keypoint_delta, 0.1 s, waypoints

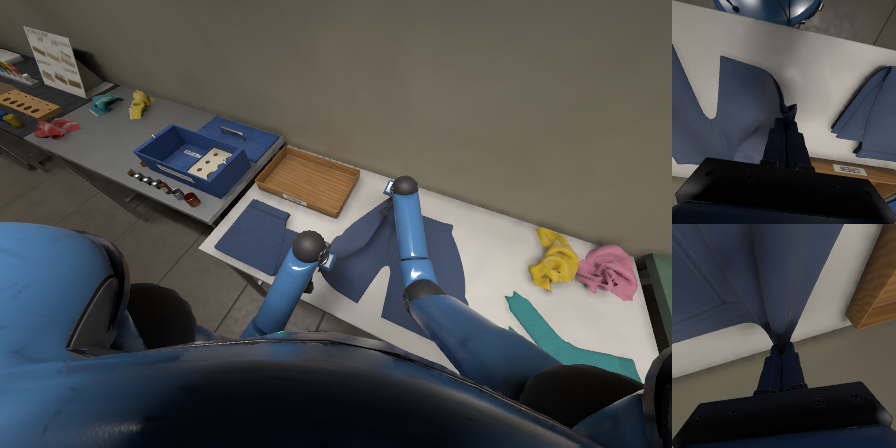R 235 693 573, 13 81 57, -90 -14 42, 6. L -38 678 276, 10 97 22, -91 0 42, 7. Base. Head 10 58. Camera 824, 0 85 53, 100 0 0

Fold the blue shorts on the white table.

R521496488495501504487496507 L516481502493502493501502490 B500500500 E497499
